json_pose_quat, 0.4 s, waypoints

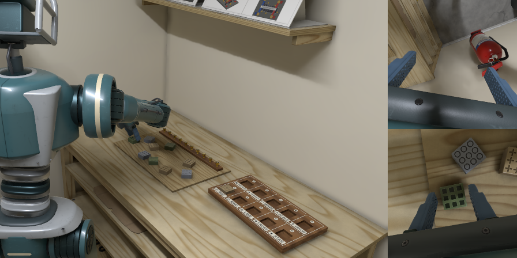R 598 -264 920, 25 -32 -91, -79 -61 0, 51. L 317 156 1373, 0 0 -100, 0 100 0, 110. Base. Camera -1032 -379 1688, 91 -8 -41, -7 -100 5
{"right": {"position": [0.598, -0.264, 0.920], "rotation": [0.093, 0.877, -0.432, 0.187], "gripper": 0.051}, "left": {"position": [0.317, 0.156, 1.373], "rotation": [0.000, 0.000, -1.000, 0.001], "gripper": 0.110}, "base": [0.000, 0.000, 0.000]}

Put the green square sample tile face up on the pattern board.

{"right": {"position": [0.598, -0.264, 0.914], "gripper": 0.020}, "left": {"position": [0.316, 0.156, 1.373]}}
